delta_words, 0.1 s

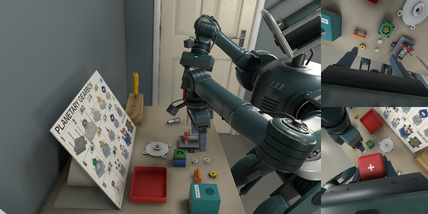R 117 332 780, -23 87 -44, -88 0 47, 42. L 140 452 639, 13 99 2, -12 0 99, 88. Base. Camera 576, 2 47 88, 100 -3 0

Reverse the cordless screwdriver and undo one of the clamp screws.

R down 11 near 1 tipaway 0 close 10 L down 15 near 18 tipnear 1 cw 5 tipleft 5 B500500500
